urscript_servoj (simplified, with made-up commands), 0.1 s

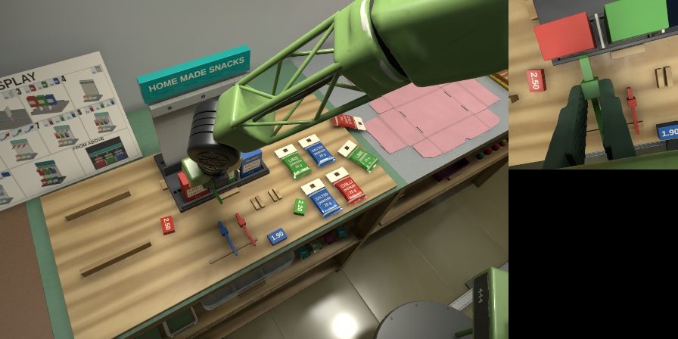R joints -1 34 106 -20 30 57, 863 -30 147, 20 -17 -97, -64 -77 0, 15. Torso joints 554. Base. Camera 646 336 806, 17 -55 -82, -93 -35 5
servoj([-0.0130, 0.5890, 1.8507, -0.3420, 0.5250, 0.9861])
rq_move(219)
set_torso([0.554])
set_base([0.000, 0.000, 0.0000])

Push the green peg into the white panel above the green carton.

servoj([0.0316, 0.5621, 1.7947, -0.2932, 0.5948, 0.8890])
rq_move(254)
set_base([0.000, 0.000, -0.0002])
